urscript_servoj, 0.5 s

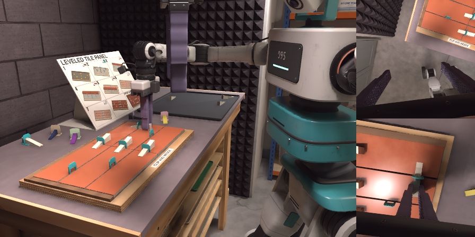R joints 86 35 -80 84 -94 96 73, 530 -194 945, 1 0 -100, -43 -90 0, 14. L joints 140 41 -116 82 125 -103 37, 457 268 1192, 0 0 -100, 0 -100 0, 128. Torso joints 362. Base. Camera 490 768 1277, -7 -95 -31, -100 8 -1
servoj([1.4956, 0.6128, -1.4023, 1.4630, -1.6491, 1.6826, 1.2820]) # right
rq_move(227) # right
servoj([2.4375, 0.7070, -2.0307, 1.4342, 2.1751, -1.8058, 0.6491]) # left
rq_move(0) # left
set_torso([0.362])
set_base([0.000, 0.000, 0.0000])

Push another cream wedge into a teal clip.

servoj([1.4985, 0.5998, -1.4075, 1.4210, -1.6607, 1.6787, 1.2524]) # right
rq_move(255) # right
servoj([2.4339, 0.7025, -2.0311, 1.4277, 2.1751, -1.8058, 0.6466]) # left
set_base([0.000, 0.000, -0.0003])
